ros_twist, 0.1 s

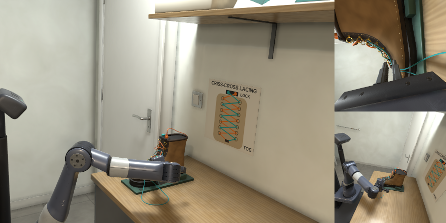R 505 -69 103, 23 92 -31, 16 -35 -92, 13. Base. Camera -205 -1167 642, 56 80 -21, 83 -56 6

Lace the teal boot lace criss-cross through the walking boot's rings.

twist: {linear: {x: 0.009, y: 0.024, z: -0.008}, angular: {x: 0.00, y: 0.00, z: 0.00}}
gripper: {position: 0.013}
cmd_vel: {linear: {x: 0.000, y: 0.000}, angular: {z: 0.00}}
